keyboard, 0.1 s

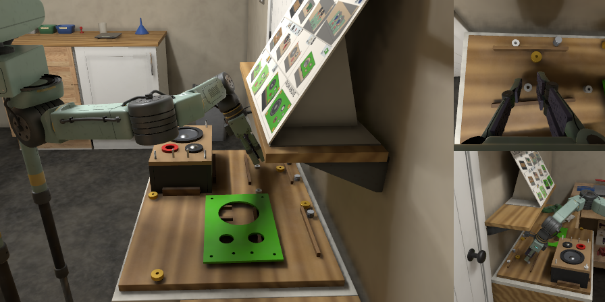R 99 527 1058, 48 87 -10, -2 -10 -99, 28. Base. Camera 590, 0 44 90, 100 0 0

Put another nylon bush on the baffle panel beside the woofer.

> f6
